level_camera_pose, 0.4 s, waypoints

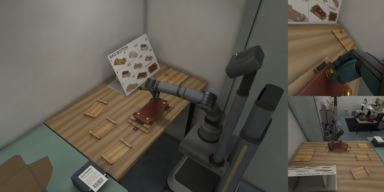R 84 947 1089, -1 100 0, 46 0 89, 9, tips 11 27 105, 20 49 106, 5 49 105. Base. Camera 1006, 1 65 76, 100 -1 0
R521737522499600500546500589009t500500500i500500500m500500500 B500500500

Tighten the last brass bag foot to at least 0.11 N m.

R521737522500600500588500547000t505517495i498490497m500495498
